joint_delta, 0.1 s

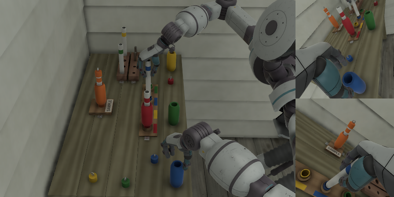R joints -36 109 76 124 67 -68 58, 690 -298 189, 0 0 -100, 100 1 0, 16, tips 22 39 153, 34 76 154, 8 74 154. L joints 107 83 -68 134 91 -58 1, 551 266 147, -1 0 -100, -65 76 1, 69, tips 21 -13 153, 34 -103 155, 9 -103 154. Torso joints 304. Base. Camera 625 1314 1240, 3 -80 -60, -100 -4 0

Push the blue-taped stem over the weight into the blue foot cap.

R487499498502485509507485t502524492i498489496m499487494 L511501487500500503500501t500500500i500500500m500500500 T501 B500500500
